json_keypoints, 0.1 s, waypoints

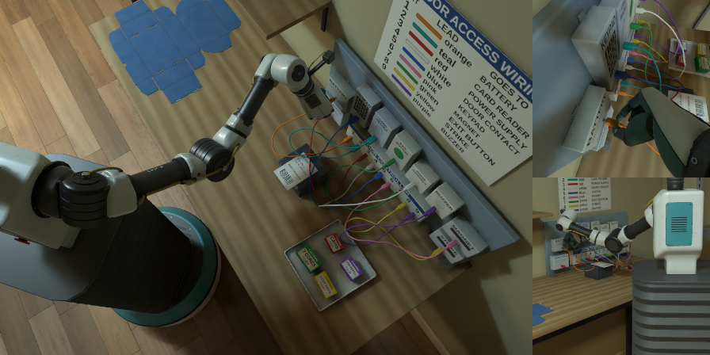R 548 -605 163, 57 -14 -81, -66 -67 -35, 3, tips 15 33 124, 16 58 126, 6 44 72, -10 41 64, -22 40 58. Base. Camera -108 -664 1216, 33 15 -93, 29 -95 -5
{"arm": {"points": [480.0, -588.6, 259.9, 555.6, -597.5, 166.5, 540.7, -612.6, 158.6], "thumb": [15.3, 33.3, 124.3], "index": [16.2, 58.0, 126.0], "middle": [6.5, 43.8, 71.8], "ring": [-10.0, 40.9, 63.5], "little": [-21.6, 39.6, 57.6]}, "base": [0.0, 0.0, 0.000]}

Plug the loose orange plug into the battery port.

{"arm": {"points": [477.7, -588.8, 260.3, 552.1, -597.0, 166.0, 539.1, -610.5, 159.0], "thumb": [14.8, 37.0, 123.3], "index": [16.7, 54.2, 124.5], "middle": [6.5, 43.8, 70.8], "ring": [-10.1, 41.1, 61.9], "little": [-21.5, 39.6, 57.0]}}
